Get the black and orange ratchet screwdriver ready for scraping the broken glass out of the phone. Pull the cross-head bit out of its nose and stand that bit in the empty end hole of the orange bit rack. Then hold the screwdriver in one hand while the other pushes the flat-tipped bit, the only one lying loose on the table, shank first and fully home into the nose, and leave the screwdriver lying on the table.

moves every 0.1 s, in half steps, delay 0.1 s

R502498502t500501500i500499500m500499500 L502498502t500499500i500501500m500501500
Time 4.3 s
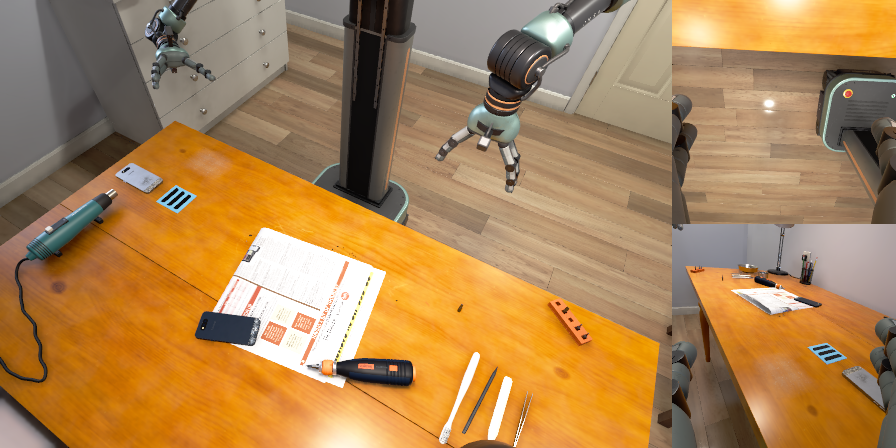C551 R400657506545507411413481455126t500425646i512574647m488574647e427601587 L572641401500600500416500554126t500575645i512426647m488426647e630551447

R503494497499498504500t500509500i500491500m500491500 L495494493498504500500t500491500i500509500m500509500
R505488487496496509500t500512500i500488500m500488500 L486490478497508497500t500488500i500512500m500512500
R508480475495494513500t500511500i500489500m500489500 L475484466495514497500t500489500i500511500m500511500
R510474463494492519500t500508499i500490499m500490499 L463480453493520494500t500492500i500511500m500511500
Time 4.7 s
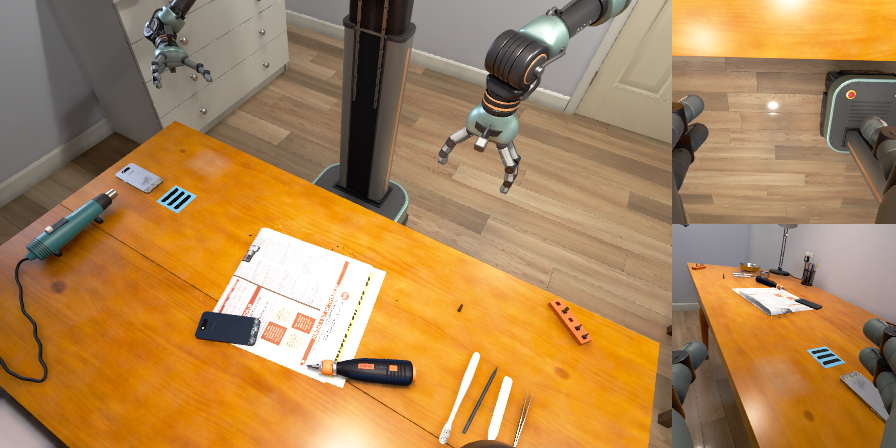C551 R401655503547508412415475453108t500437646i512562647m488562647e426600587 L569639397501600498419502559109t500564646i512438647m488438647e626569451

R512470458491492523500t500506500i500489500m500489500 L457476443491524494500t500493500i500511500m500511500
R511464449489490528500t500506500i500489500m500489500 L448472431490530492500t500494500i500511500m500511500
R515460444489486532500t500506500i500488500m500488500 L443466424486532491500t500494500i500511500m500511500
R516456440487486532500t500507500i500496500m500496500 L438464420486534491500t500494500i500511500m500511500
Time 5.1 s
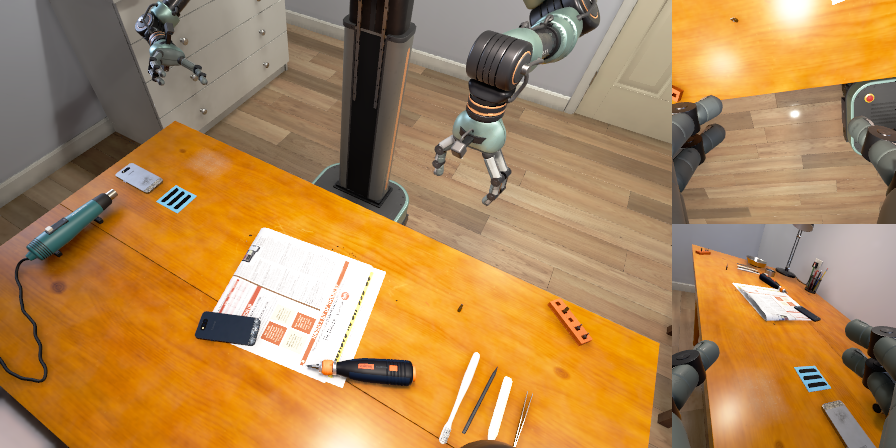C551 R404648492552512415427455449088t500444646i512549647m488549647e425600586 L558633382505599490434511574088t500556646i512451647m488451647e604592448

R515456442487488532500t500508500i500496500m500496500 L440464419488534491500t500493500i500509500m500509500
R517456442489486532500t500509500i500496500m500496500 L440464419488534491500t500492500i500504500m500504500
R517456442489486532500t500499500i500497500m500497500 L442466419486534491500t500491500i500503500m500503500
R518456440489486532500t500510500i500488499m500488499 L442466419486536491500t500502500i500501500m500501500
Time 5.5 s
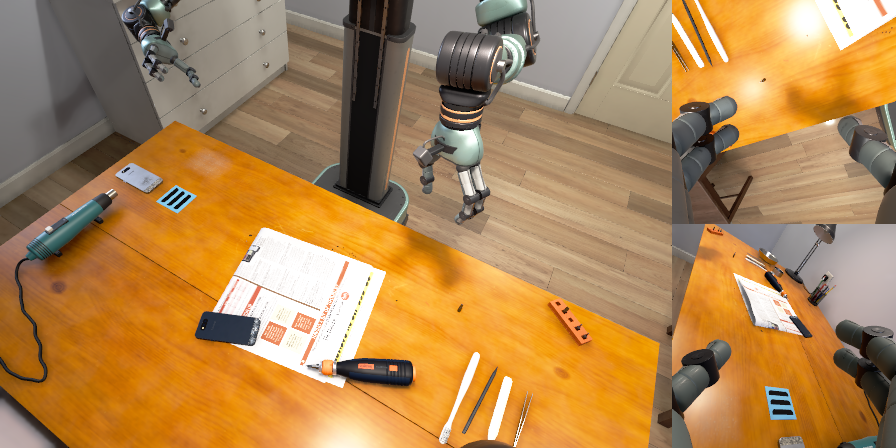C551 R407639478557518420446434447075t500452646i512544647m488544647e424601582 L545626363508598480455521587071t500547646i512458647m488458647e579597439

R518456440489488532500t500503500i500499500m500499500 L442464419486536491500t500495499i500508499m500508499
R517456442487488532500 L444466420486534491500t500498500i500501500m500501500
R517456442487486532500t500499499 L444466420486534491500t500496500
R517456442489486532500 L444466420485534493500t500496500i500501500m500501500
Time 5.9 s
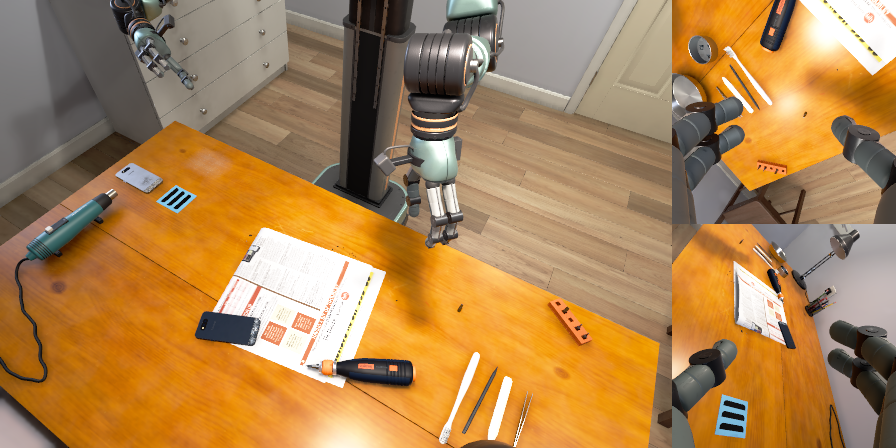C551 R411630465559525424470419450070t500456646i512542647m488542647e423604574 L532618345508595469482532593066t500544646i512461647m488461647e560591431

R519456443489488532500 L446466422485532493500t500497500i500499500m500499500
R519456441489488532500 L450468429487530493500
R519456441489486532500 L458474439489526493500
R518454440489486532500 L471482455491518496500
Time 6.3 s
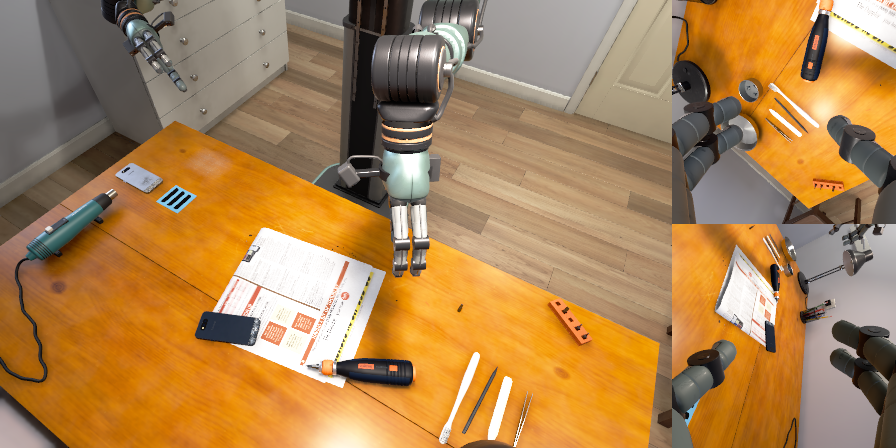C551 R415621452560533427495411455070t500456645i512543647m488543647e424607561 L520612329505591460504540592063t500541646i512461647m488461647e548580424

R518454440486486534500 L482486471494512499500
R519456443486488534500 L493492486496506499500
R518458447489488530500 L500496498
R517460451489488528500
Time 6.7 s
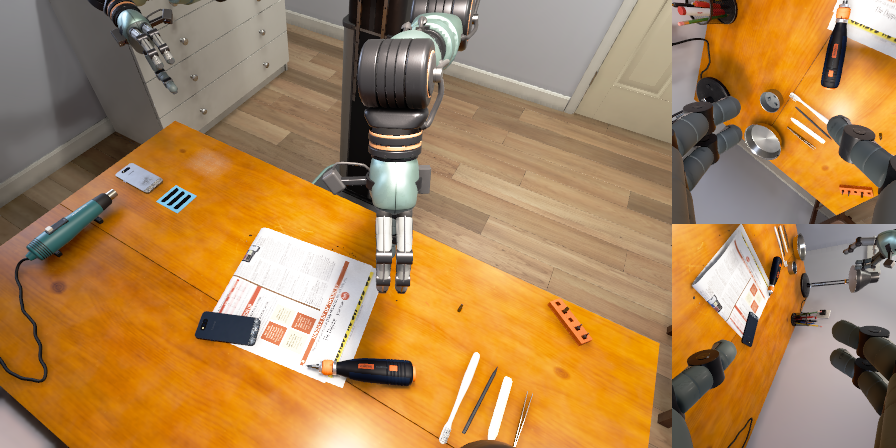C551 R418612439558541430522409465070t500456645i512543647m488543647e426608545 L518610325504590457510543590063t500541646i512461647m488461647e545576422

R514466456492490525500
R511474468494492519500
R506482481495496511500
R504492493
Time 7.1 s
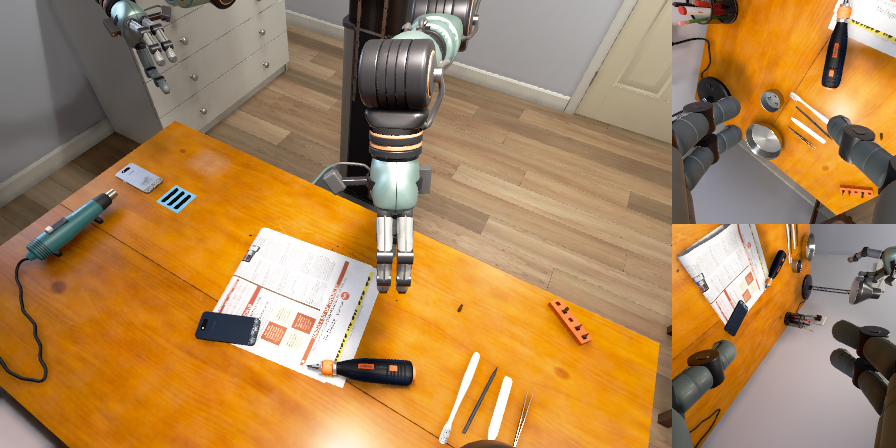C551 R420607431556546431537412471070t500456645i512543647m488543647e428607535 L518611325504590457510543590063t500541646i512461647m488461647e545576422

R502496500500500502500
hold
hold
hold
hold
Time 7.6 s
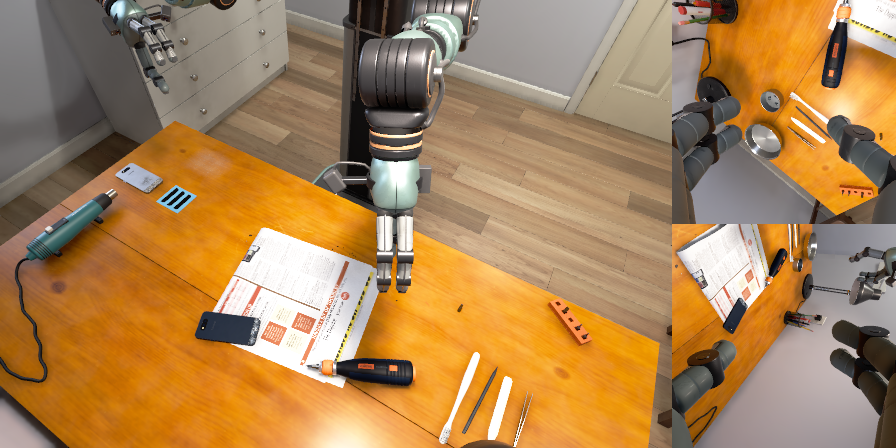C551 R420606431555547431537412471070t500456645i512543647m488543647e428607534 L518611325504590457510543590063t500541646i512461647m488461647e545576422

L501496504
R501496504 L503494505
hold
hold
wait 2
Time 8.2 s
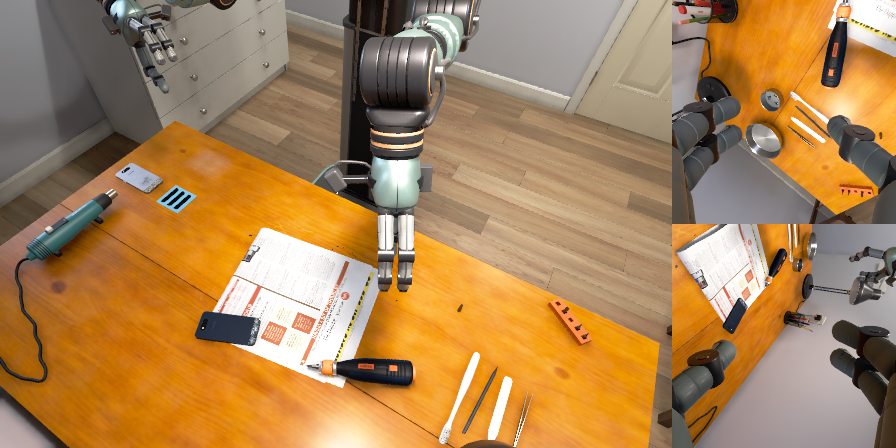C551 R420606431555547431537412471070t500456645i512543647m488543647e428607535 L518610325504590457510543590063t500541646i512461647m488461647e545576422

R502504502 L502502502
R502512502e499512496 L501512504e497510497
R502522502e499524496 L501522504e497522497
R500530502e497534495 L500530502e497530497
R500536502e499538496 L500536502e497534497
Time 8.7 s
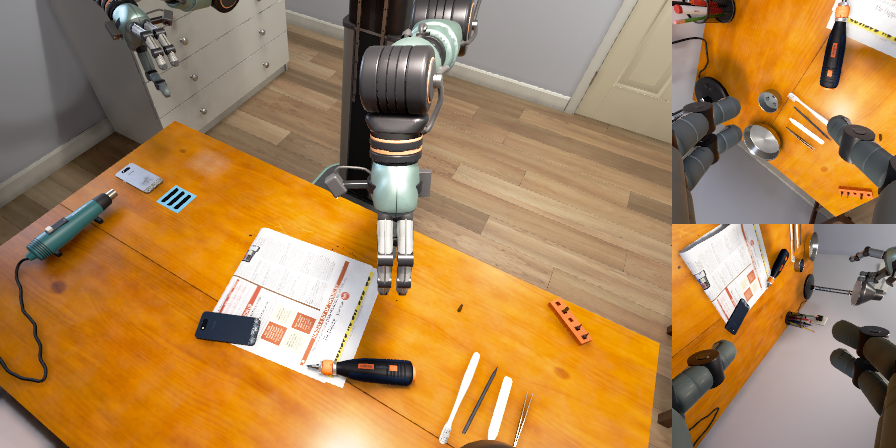C551 R421610431555547431537412471070t500456645i512543647m488543647e428612535 L518614325504590457510543590063t500541646i512461647m488461647e545581422

R502544502e500540498 L502544502e498538500
R502550502e502542498 L502548502e498540500
R502546502e501540496 L501544504e498538500
R502540502e501540496 L501542504e498536500
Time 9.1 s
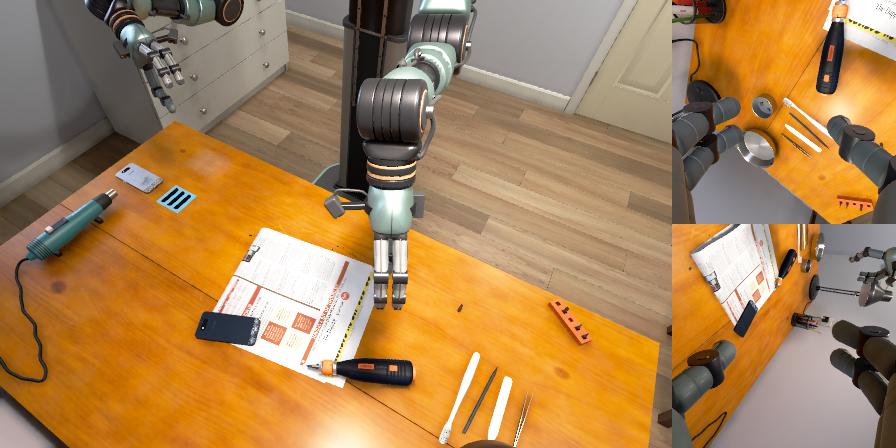C551 R420621431555546431537412471070t500456645i512543647m488543647e429621535 L518625325504590457510543590063t500541646i512461647m488461647e545591423

R500534502e499538496 L502534502e497534497
R500536502e499540496 L502534502e497534497
R502540502e499540496 L502538502e498536498
R502538502e499540496 L502538502e498536498
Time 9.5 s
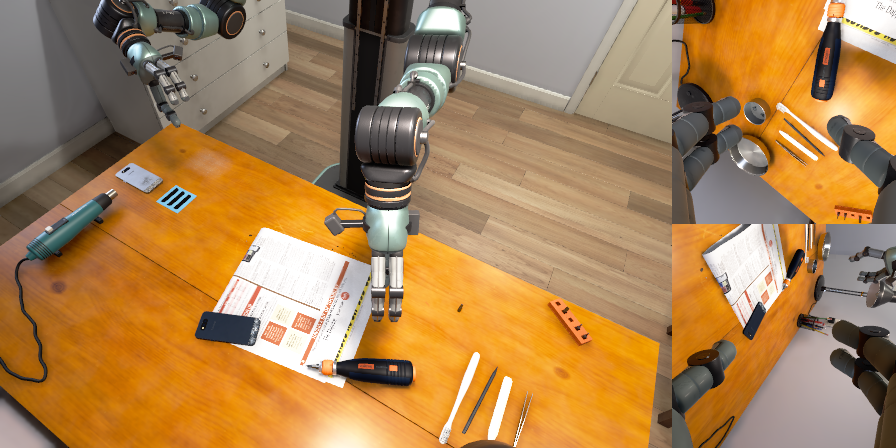C551 R420629431555546431537412471070t500456645i512543647m488543647e429630535 L518634325504590457510543590063t500541646i512461647m488461647e545599423

R502538502e499540496 L502538502e498536498
R500538502e499540496 L501536504e498536498
R500540502e499540496 L501538504e498536498
R500538502e499540496 L500538502e497536497
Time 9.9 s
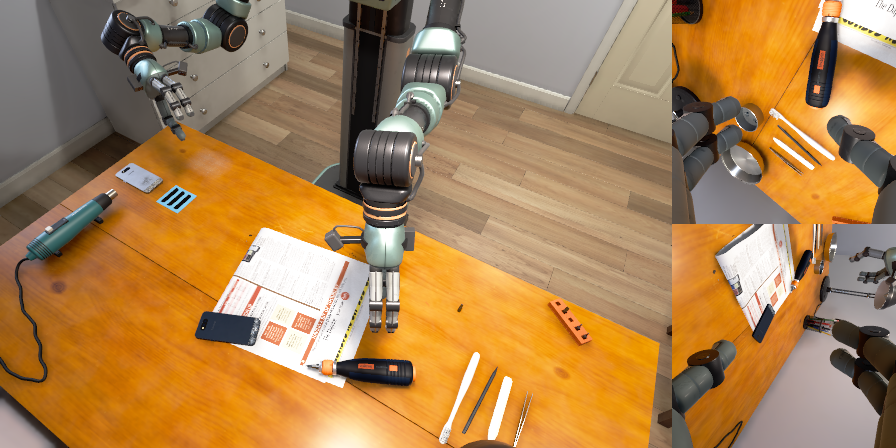C551 R420640431555546431537412471070t500456645i512543647m488543647e429639535 L518644325504590457510543590063t500541646i512461647m488461647e545609423

R502538502e499540496 L500538502e497536497
R502540502e501540496 L502540502e498538498
R502538502e499538496 L502538502e498536498
R502538502e499540496 L502538502e498536498
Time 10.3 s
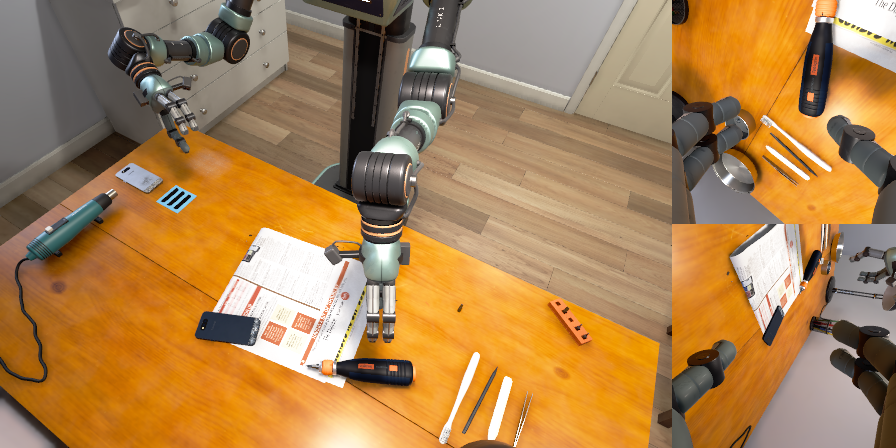C551 R420648431555546431537412471070t500456645i512543647m488543647e429648535 L518652325504590457510543590063t500541646i512461647m488461647e545618423

R502536502e499540496 L501536504e498536498
R500538502e499540496 L501538504e498536498
R500538502e499540496 L502538502e498536498
R500540502e499540496 L500538502e498536498
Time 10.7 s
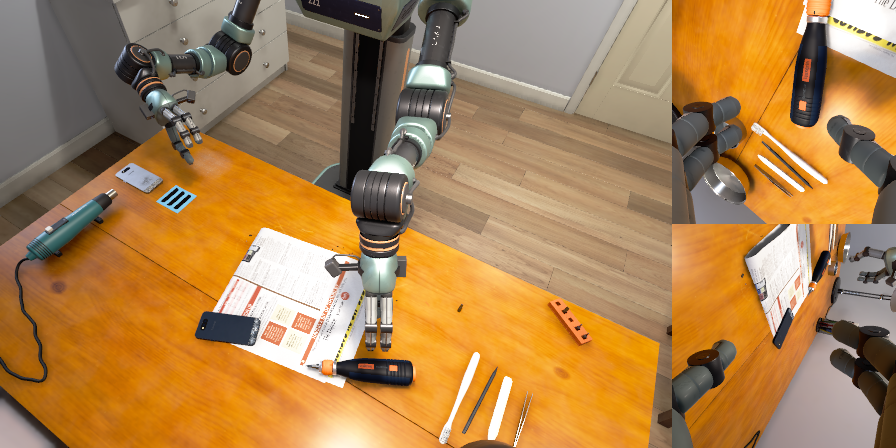C551 R420657431555546431537412471070t500456645i512543647m488543647e429657535 L518661325504590457510543590063t500541646i512461647m488461647e545627423

R502540502e501540496 L502538502e498536498
R502538502e499540496 L502536502e498536498
R502534502e499538496 L502534502e498534498
R502530502e497536495 L502530502e497534497
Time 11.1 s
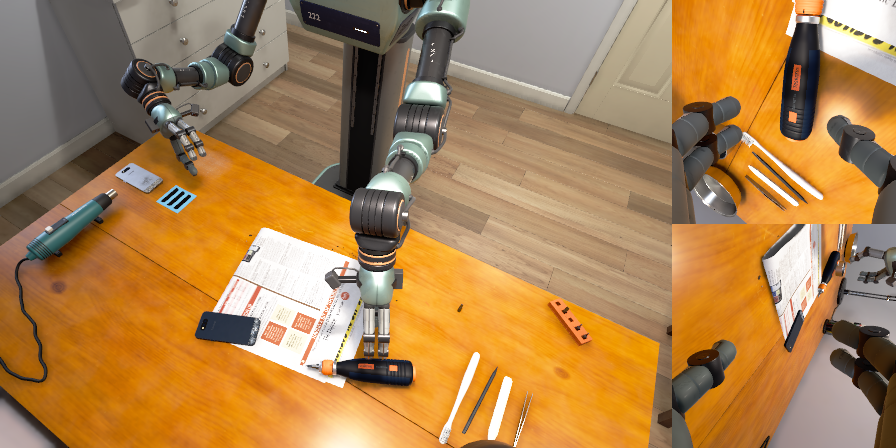C551 R421665431555546431537412471070t500456645i512543647m488543647e429666535 L518669325504590457510543590063t500541646i512461647m488461647e545635422

R500522502e495534495 L502524502e497530497
R500514502e497522495 L500514502e497518497
L500504502
R502500502
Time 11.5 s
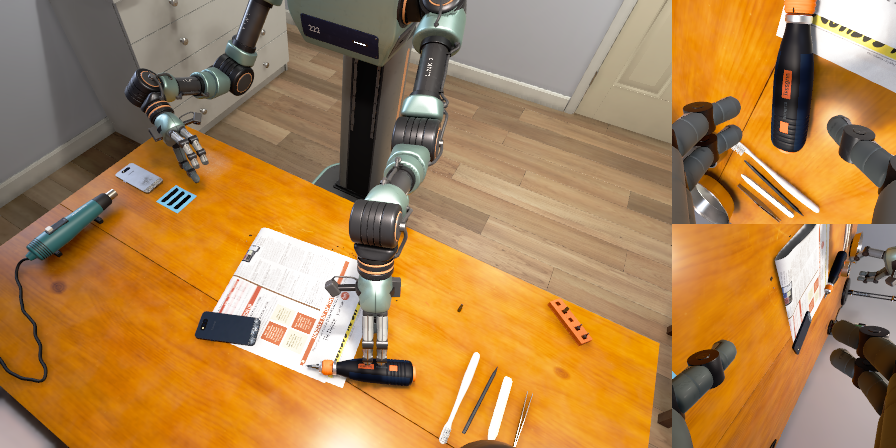C551 R420670431555546431537412471070t500456645i512543647m488543647e428671535 L518674325504590457510543590063t500541646i512461647m488461647e545640422

hold
hold
hold
L500514498t500498500i500501500m500501500
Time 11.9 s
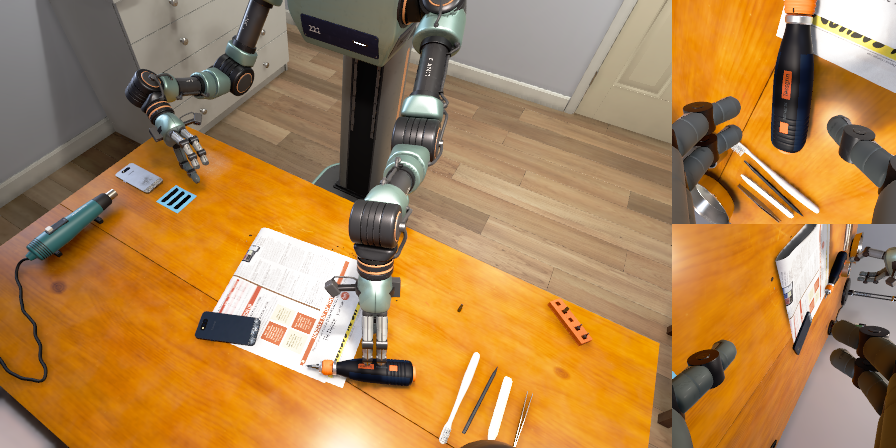C551 R420670431555546431537412471070t500456645i512543647m488543647e428671535 L518674325504590457510543590063t500541646i512461647m488461647e545640422

L501528494t500492499i500506499m500506499
L500538492t500498500i500502500m500502500
L500540490500502500500t500488498i500510499m500510499
L500542490t500499500i500501500m500501500
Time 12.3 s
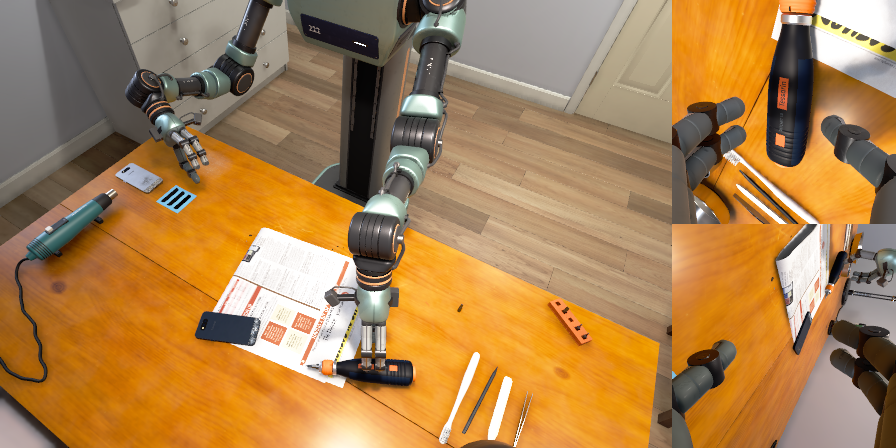C551 R420670431555546431537412471070t500456645i512543647m488543647e428671535 L518682323504590457510542590053t500535645i512465646m488465646e545639422

L500538490t500501500
L500532492500500502500
L499526494
L500512498
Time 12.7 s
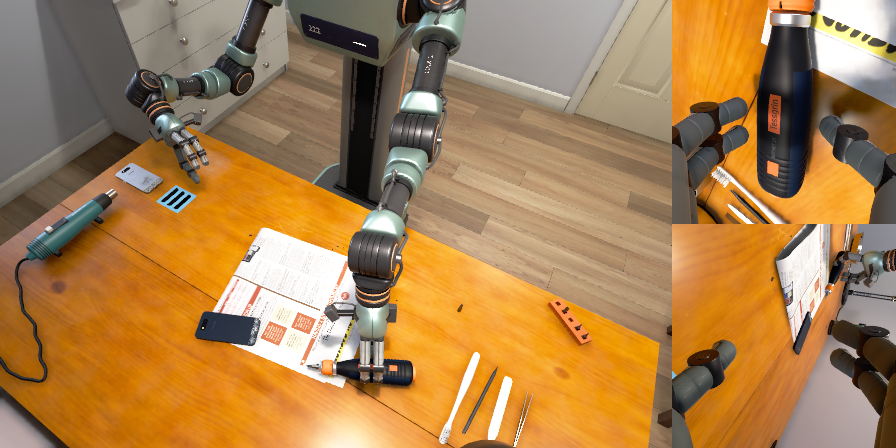C551 R420670431555546431537412471070t500456645i512543647m488543647e428671535 L518690320503590457510542590053t500535645i512465646m488465646e543636420

hold
hold
L502502502t500497500i500504500m500504500
Lt500496500
Lt500496500i500505500m500505500
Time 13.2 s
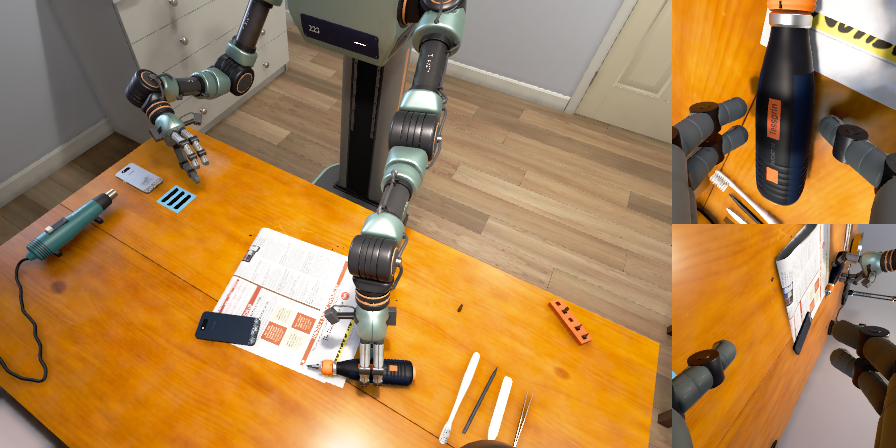C551 R420670431555546431537412471070t500456645i512543647m488543647e428671535 L518690320503590457510542590050t500533645i512467646m488467646e543635420

Lt500496500i500504500m500504500
Lt500496500i500504500m500504500
Lt500496500i500504500m500504500
Lt500496500i500501500m500499500
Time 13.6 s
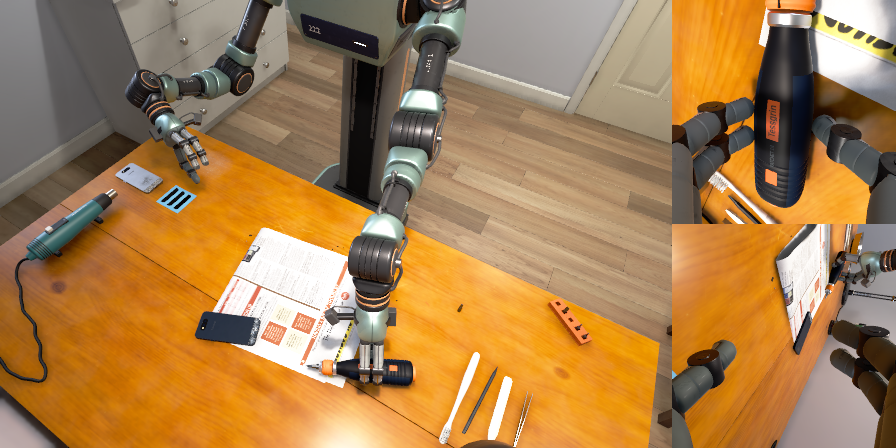C551 R420670431555546431537412471070t500456645i512543647m488543647e428671535 L518691320503590457510542590041t500529645i512471646m488471646e543635420

Lt500495499i500504499m500504499
Lt500484495i500513497m500513497
Lt500474490i500521494m500522494
Lt500472488i500522493m500523493
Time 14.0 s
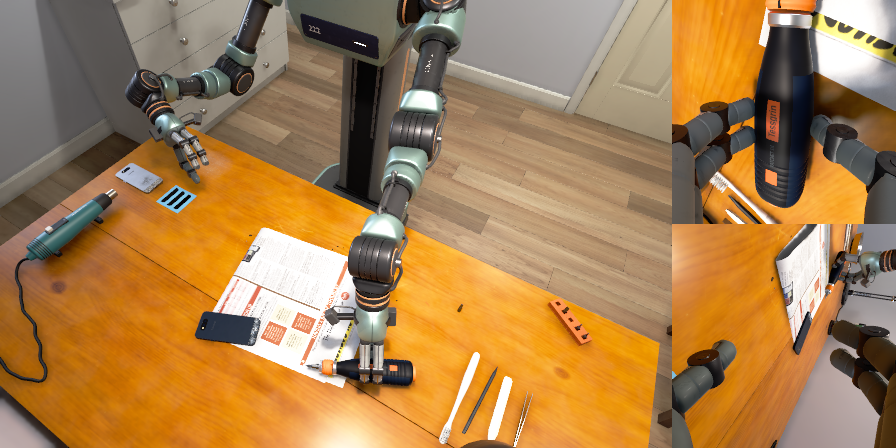C551 R420670431555546431537412471070t500456645i512543647m488543647e428671535 L518691320503590457510542590036t500526645i512473646m488473646e543635420

Lt500471488i500523493m500523493
hold
hold
R503494495497498503500t500502501i500499500m500499500 L501478504
R505490489497496505500t500509500i500494500m500494500 L501458504
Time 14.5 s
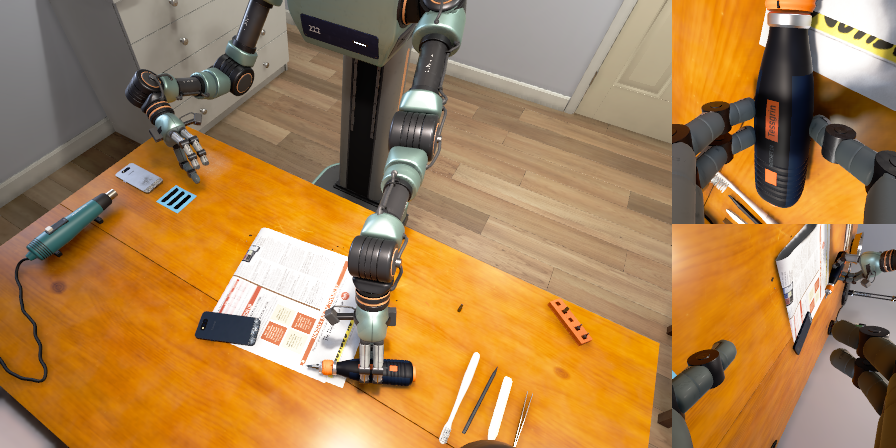C551 R420670431555547431538412471070t500456645i512543647m488543647e428671534 L518690320503590457510542590035t500526645i512473646m488473646e543636420

R505486487496496507500t500504500i500497500m500497500 L499436504
R505486487498498510500t500508499i500493499m500493499 L494424507502498502500
R505486487498498510500t500499500i500499500m500499500 L479428520505492507500
R505486487496496509500 L462444532508486512500
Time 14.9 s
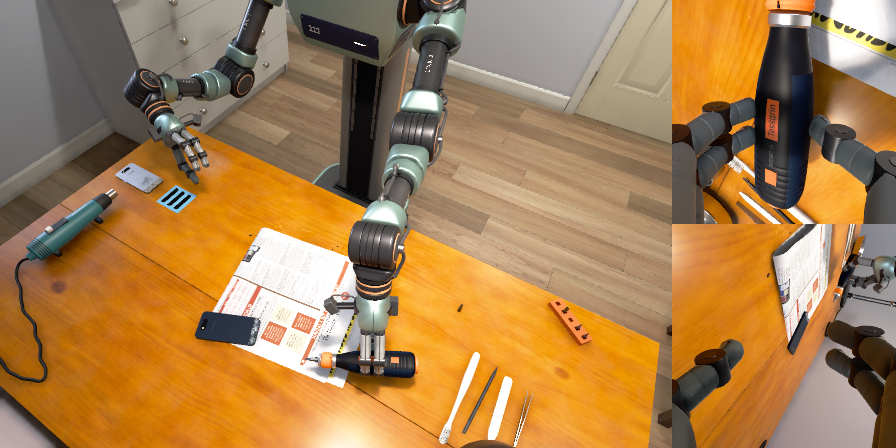C551 R421668427554548431544414474057t500463645i512537646m488537646e429670529 L516677321502591458509542590035t500526645i512473646m488473646e543634420

R505488485496496509500 L442462546513482515500
R505488485496496507500 L434476555516478520500
R505486485496496507500 L430484558516476522500
R505484485496496509500 L431484558516476520500
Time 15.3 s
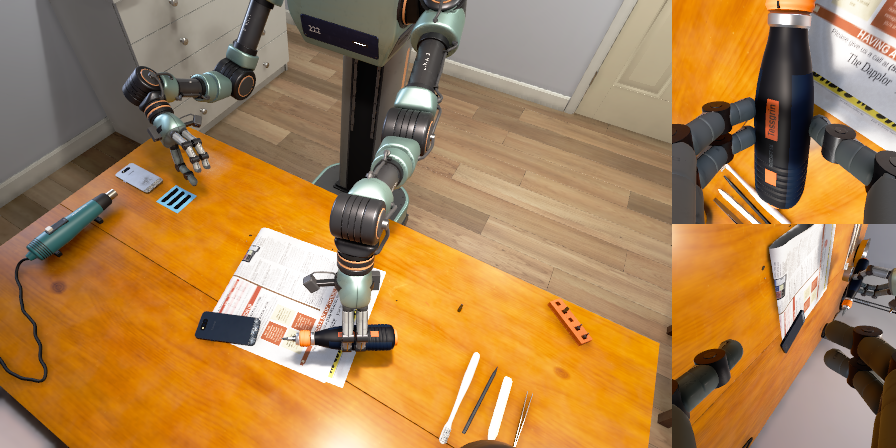C551 R422666424553550432550416478061t500460645i512538647m488538647e431669525 L504670331496594467490532594035t500526645i512473646m488473646e537634422

R505484485496496509500 L431484558516476520500
R505486487498496510500 L430482558516476522500
R505488487498498510500 L432484556516476522500
R505488485496498509500 L432484556516476522500
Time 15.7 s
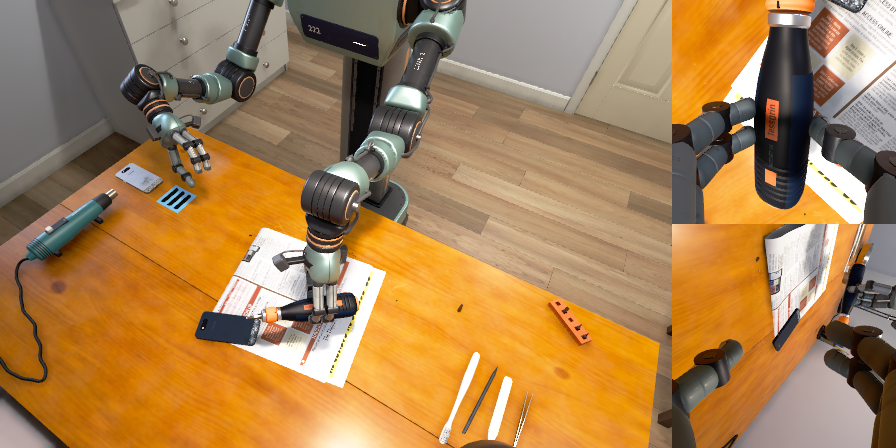C551 R423663420551552432556420481061t500460645i512538647m488538647e432667520 L488668344486596477469518593035t500526645i512473646m488473646e531636425

R505486485496496509500 L431484558516476520500
R505484485496496509500 L432484556516478520500
R505486485496496509500 L432484556516478522500
R507486485496496509500 L431484558516476522500
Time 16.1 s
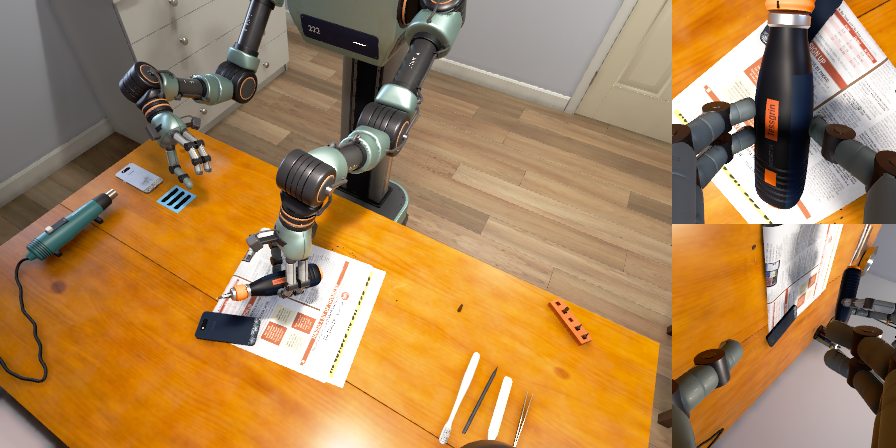C551 R424660416549554432562423485061t500460645i512538647m488538647e434665515 L472665356474595485451501587035t500525645i512473646m488473646e526638429

R507486485498496510500 L431484560516474522500
R505486487498496508500 L430484558516476522500
R505486487496498507500 L432484556516476522500
R505486485496498509500 L432484556516476520500
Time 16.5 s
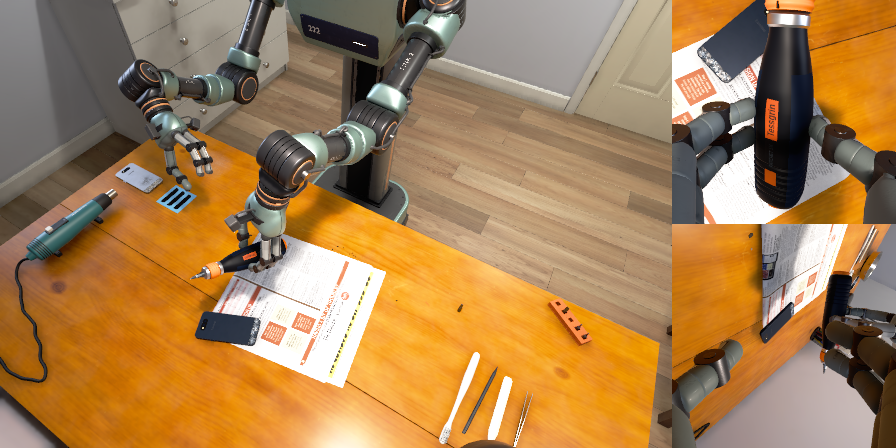C551 R425658413548555432567427488061t500460645i512538647m488538647e435663511 L457662368462592490437482576035t500525644i512473646m488473646e520641435

R505486485496496509500 L431484560516476522500
R507486485496496509500 L434486557516478522500
R507486485496496509500 L440486550514480520500
R505486485498496510500 L450488542511482515500
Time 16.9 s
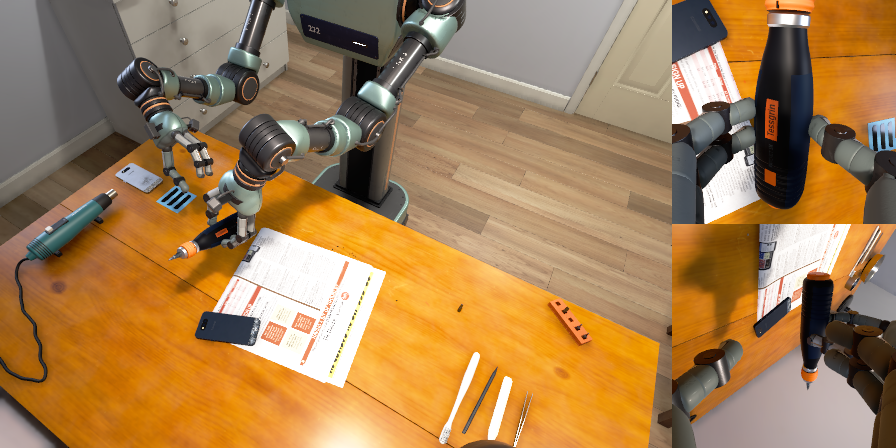C551 R426655409546557432573432493061t500460645i512538647m488538647e437661507 L441659381449586493429463560035t500525644i512473646m488473646e514644443

R505486485498496510500 L464490533508486512500
R507488487496498507500 L476492523506492510500
R506492493 L489494514503496505500
R502496498500500502500
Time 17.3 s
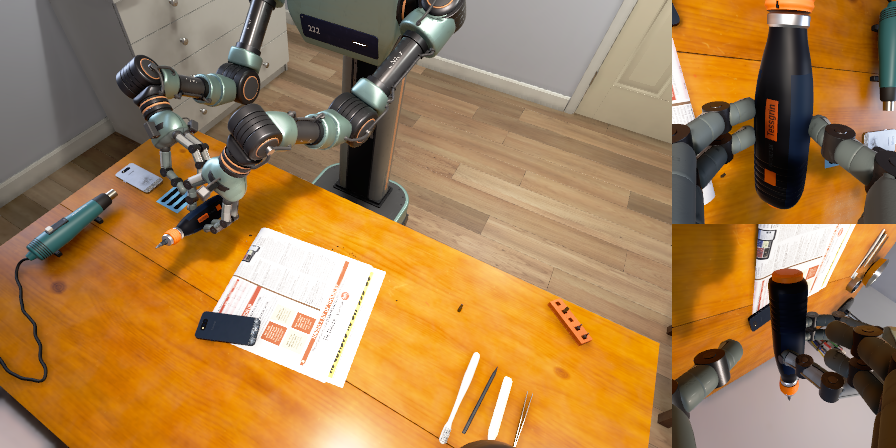C551 R427653406544558431577436496061t500460645i512538647m488538647e438659504 L433658387443582493427454551035t500525644i512473646m488473646e512645447

Lt500473489i500524492m500524492
R502498502
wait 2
R510506494500500502500
R516514483502500502500t500504500i500496500m500496500
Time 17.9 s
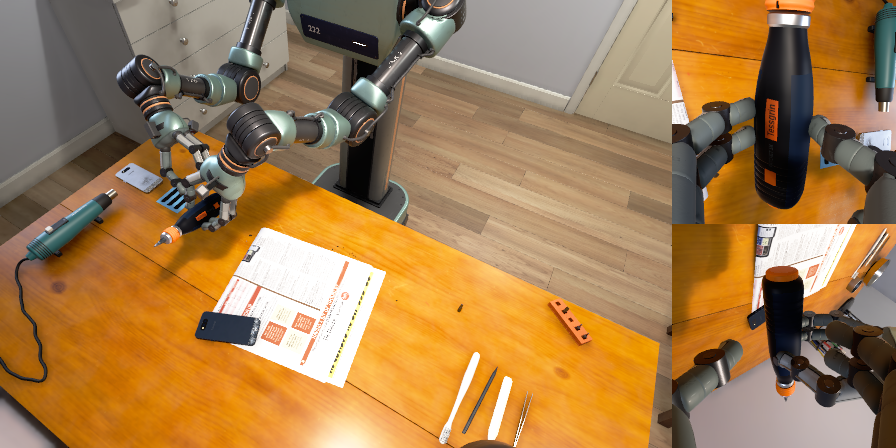C551 R427653405544558431577437495061t500460645i512538647m488538647e439659504 L433658387443582493427454551035t500525645i512473646m488473646e512645447

R521520478501502504500t500505500i500495500m500495500
R522522476501504506500t500505500i500495500m500495500
R522524476503502505500
R522524476503502505500t500509499i500493499m500493499
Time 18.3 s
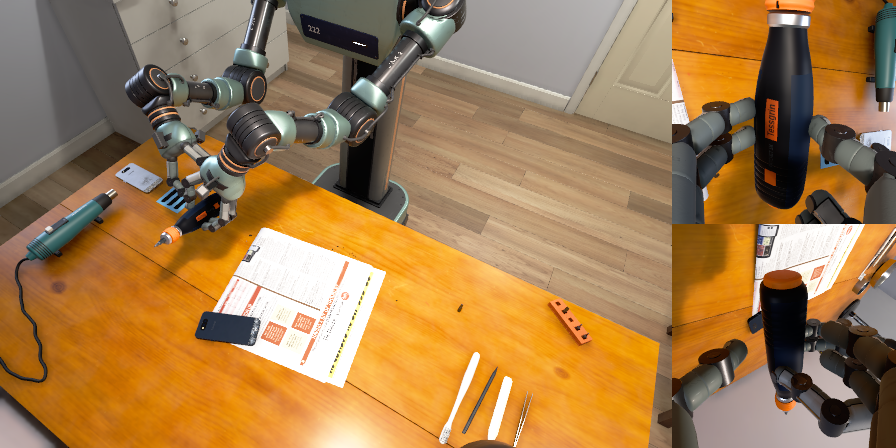C551 R431658400541560432579439494052t500465645i512534647m488534647e444659501 L433658387443582493427454551035t500525645i512473646m488473646e512645447

R519518480501502504500t500503499i500497499m500497499
R516514485501502504500t500499500i500501500m500501500
R508506494
hold
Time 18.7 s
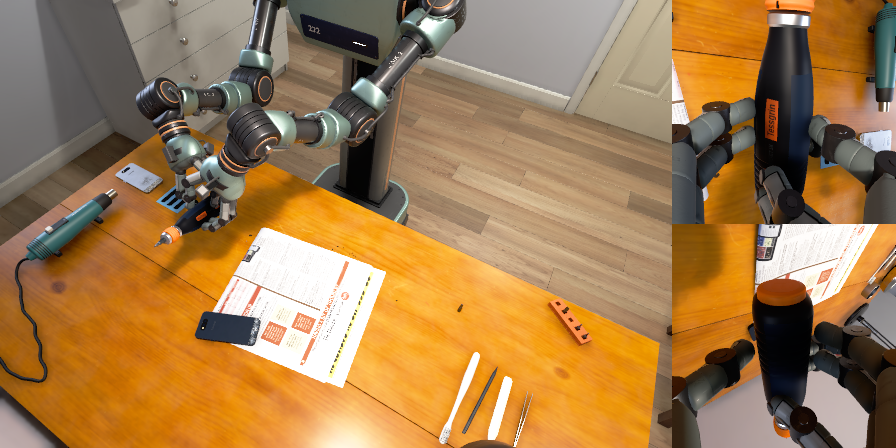C551 R435663396538563432581442492046t500468645i512531646m488531646e448658499 L433658387443582493427454551035t500525645i512473646m488473646e512645447

R502498502i500501500m500501500
Rt500504500i500495500m500495500
hold
Rt500505500i500495500m500495500
Rt500504500i500495500m500495500
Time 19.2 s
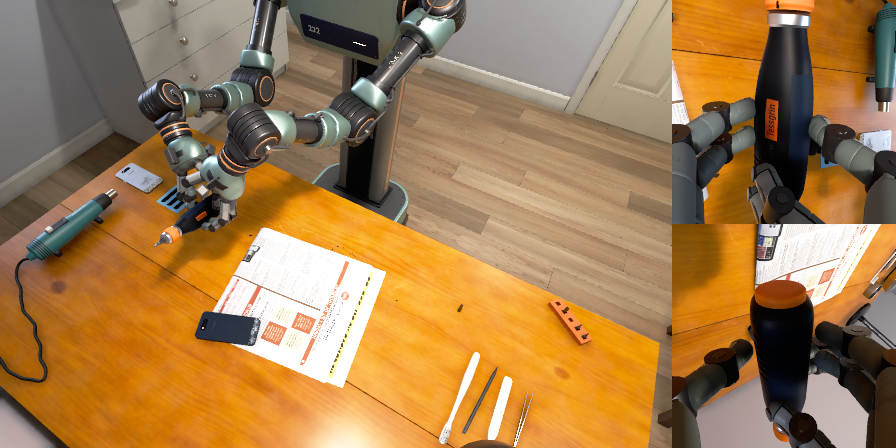C551 R435663395538563432581442492042t500470645i512529647m488529647e448658499 L433658387443582493427454551035t500525645i512473646m488473646e512645447

Rt500504500i500495500m500495500
Rt500504500i500495500m500495500
Rt500504500i500495500m500495500
Rt500499500i500499500m500495500
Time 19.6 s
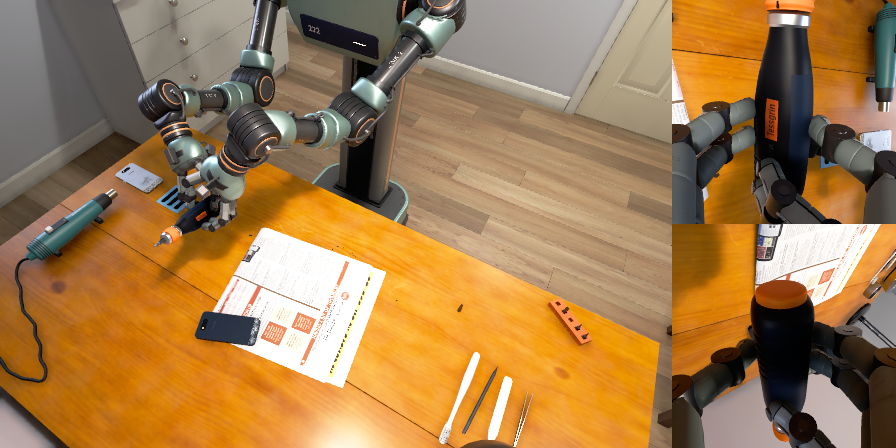C551 R435663395538563432581442492033t500474645i512524647m488524647e448658499 L433658387443582493427454551035t500525645i512473646m488473646e512645447

Rt500510497i500492498m500492498
Rt500522492i500484494m500485494
Rt500530486i500478491m500478491
Rt500529487
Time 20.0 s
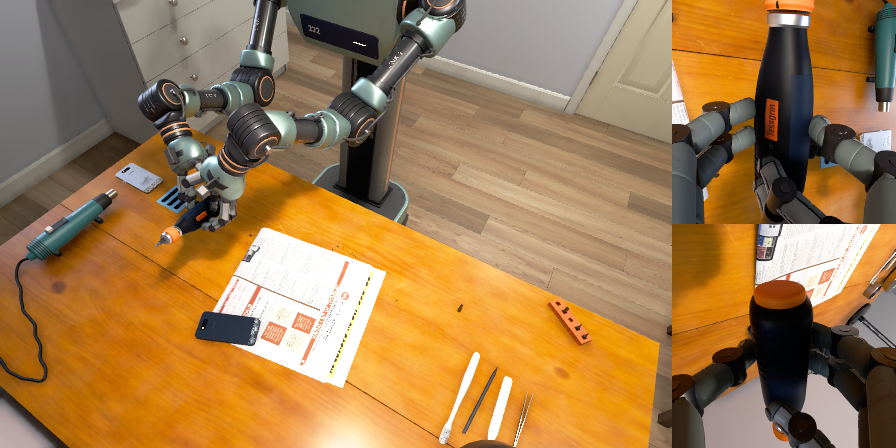C551 R435663395538563432581442492029t500476645i512522646m488522646e448658499 L433658387443582493427454551035t500525645i512473646m488473646e512645447

Rt500529487i500478491m500478491
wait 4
R500496502
hold
hold
R502496502
hold
L502500502t500479492i500518494m500518494
Lt500493498i500506498m500506498
Lt500501500i500499500m500499500
L502498502t500502500i500498500m500498500
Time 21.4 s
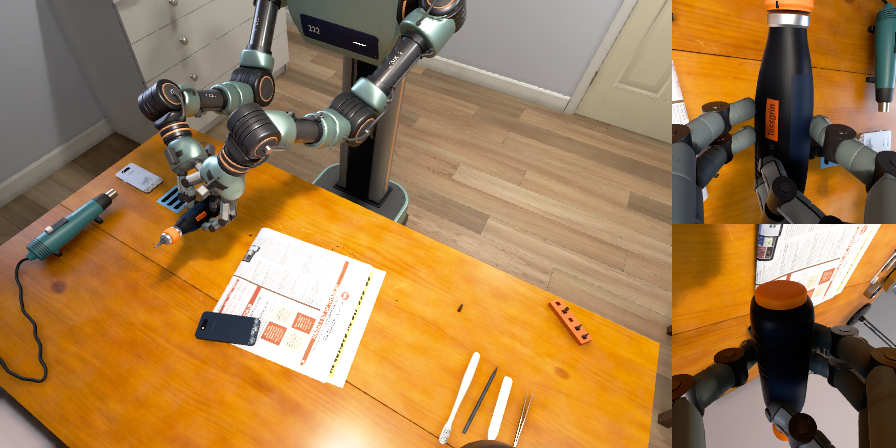C551 R435663395538563432581442492029t500476645i512522646m488522646e448658499 L433658387443582493427454551038t500527645i512472646m488472646e512645447

Lt500503500i500497500m500497500
Lt500503500i500496500m500496500
Lt500507500i500494500m500494500
Lm500496500
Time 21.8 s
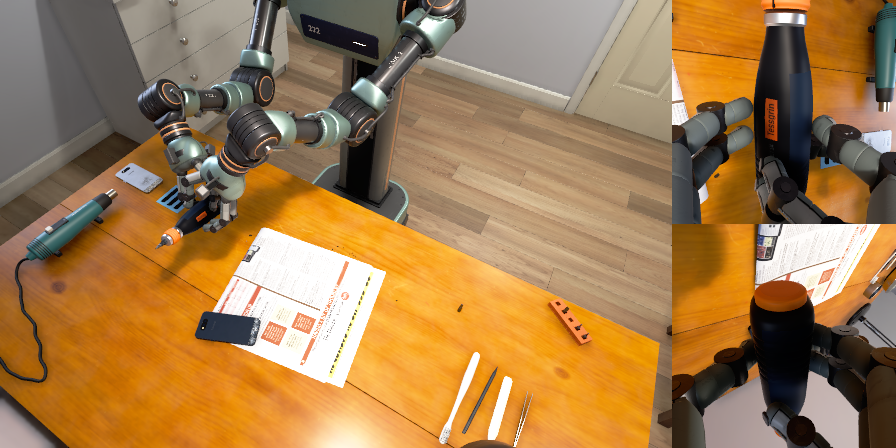C551 R435663395538563432581442492029t500476645i512522646m488522646e448658499 L433658387443582493427454551046t500531645i512468647m488468646e512645447

Lt500505501i500497500
hold
L503494503t500505500i500496500m500496500
L512482503t500504500m500495500
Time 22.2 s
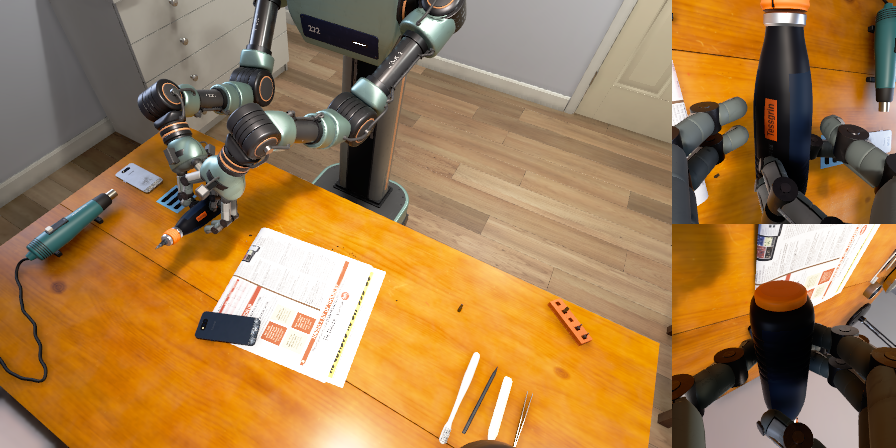C551 R435663395538563432581442492029t500476645i512522646m488522646e448658499 L433658387443582493427454551055t500537645i512465646m488465646e512645447

L524466503i500496500
L534452506i500498500
R502496500498498502500 L538448506t500496500i500504500m500504500
R505498497495494505500 L535462498494504499500t500488500i500512500m500512500
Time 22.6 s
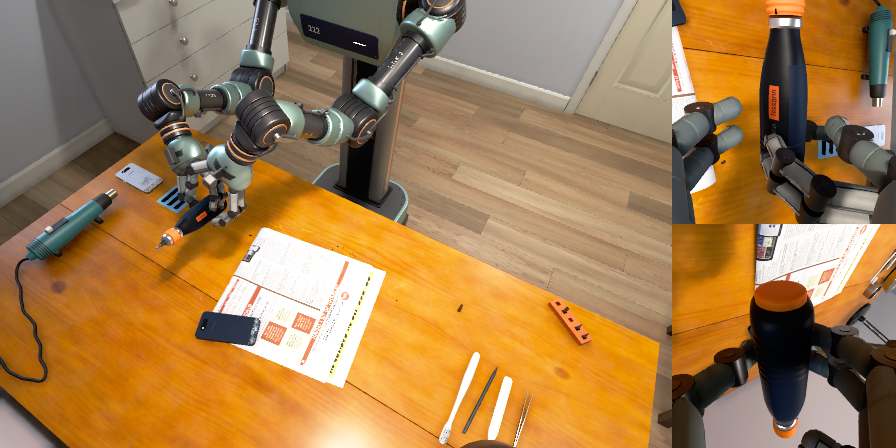C551 R435663395539563432581442492029t500476645i512522646m488522646e448658499 L440649388443582492427454551060t500539645i512462647m488462646e513645445

R508498490489488512500 L533482489488510497500t500488500i500512500
R514498485486482517500 L536490484486516497500t500488500i500512500m500512500
R517498481483478519500 L541490483484518496500t500488500i500512500m500512500
R517498481481478520500 L543488481482516496500t500489500i500512500m500512500
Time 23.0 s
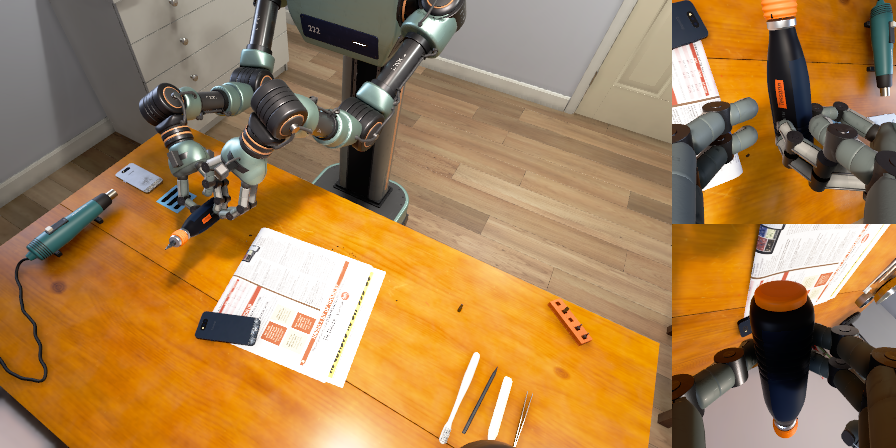C551 R437663392540561431587451508029t500476645i512522646m488522646e449657497 L447646384444582490432461563030t500524646i512477647m488476646e517646442

R517498481481476520500 L543488481482516496500t500496499i500503499m500502499
R517498481481476520500 L541488481482518496500t500487495i500510497m500509497
R515498479481476522500 L542488479482518496500t500498500i500501500m500501500
R515498479481478522500 L543488481482516496500t500491497i500508498m500508498
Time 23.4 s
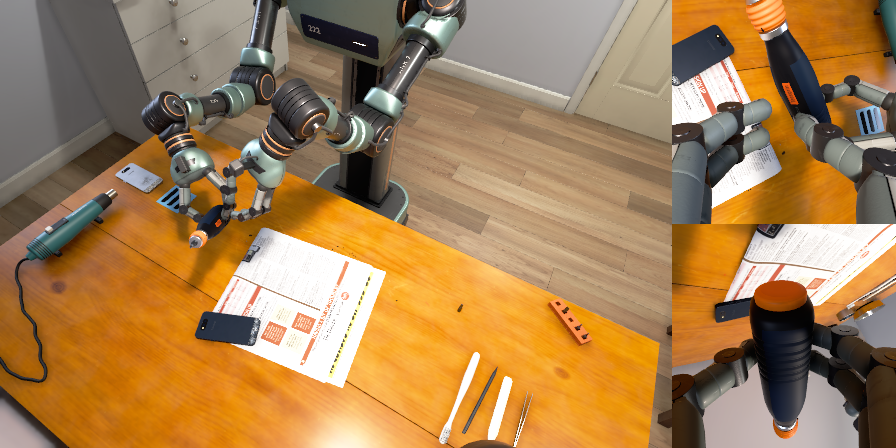C551 R441663387543558431590468530029t500476645i512522646m488522646e449654495 L457644379445582486440473575010t500513643i512486645m488485645e523647438

R517498481483478521500 L543488481482516496500t500504503i500499502m500499502
R517498481483476521500 L541488481482518496500t500498500i500502500m500501500
R517498481481476520500 L541490481483518494500t500491497i500507498m500506498
R515500481481478520500 L541490481482516496500t500503501i500499501m500500501
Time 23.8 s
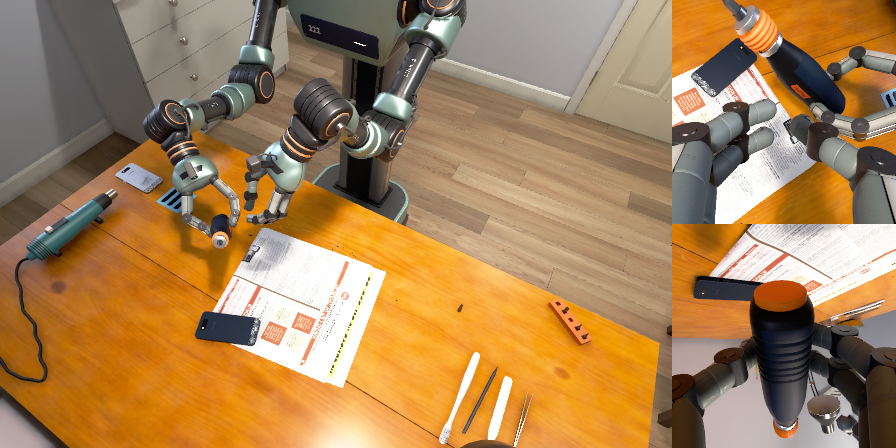C551 R444664382547556431586487549029t500476645i512522646m488522646e449651492 L466642374445582482450485585006t500510643i512488645m488487645e529647434

R515498481481478520500 L541488481482516496500
R517496481481478520500 L543488481482516496500
R517498481483476521500 L543488481482518496500
R515498481483476521500 L543488481482518496500i500499500m500499500
